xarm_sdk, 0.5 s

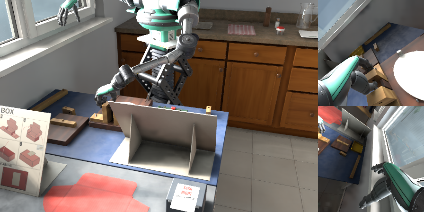R 399 -332 1158, 0 -1 -100, 98 21 0, 96, tips 15 -12 123, 21 106 124, 4 106 125, -13 107 122, -28 104 102. L 567 210 870, 4 -8 -100, -47 88 -9, 33, tips 15 -23 124, 24 -71 126, 6 -71 125, -10 -41 62, -22 -40 55. Base. Camera 1292 1301 1542, -62 -63 -46, -71 70 0
right.set_servo_cartesian([399.2, -332.4, 1157.6, 179.9, 0.4, 101.9])
right.set_gripper_position(850)
right.move_thumb(15.0, -12.1, 123.1)
right.move_index(21.1, 105.7, 124.2)
right.move_middle(4.0, 106.3, 125.3)
right.move_ring(-12.5, 106.7, 121.6)
right.move_little(-28.1, 104.4, 102.2)
left.set_servo_cartesian([566.7, 209.5, 870.3, -174.6, -0.3, -151.7])
left.set_gripper_position(291)
left.move_thumb(14.7, -23.2, 124.1)
left.move_index(24.2, -71.0, 125.5)
left.move_middle(6.1, -71.1, 125.5)
left.move_ring(-10.2, -40.6, 62.5)
left.move_little(-22.1, -40.2, 55.0)
base.move(0.0, 0.0, 0.0)

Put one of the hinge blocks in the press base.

right.move_thumb(14.9, -12.0, 123.1)
left.set_servo_cartesian([567.1, 209.4, 915.2, -174.6, -0.3, -151.7])
left.set_gripper_position(297)
left.move_thumb(14.8, -22.9, 124.2)
left.move_index(24.2, -70.7, 125.5)
left.move_middle(6.1, -70.9, 125.5)
left.move_ring(-10.2, -40.6, 66.2)
left.move_little(-22.1, -40.2, 58.0)
base.move(0.1, 0.1, 0.0)
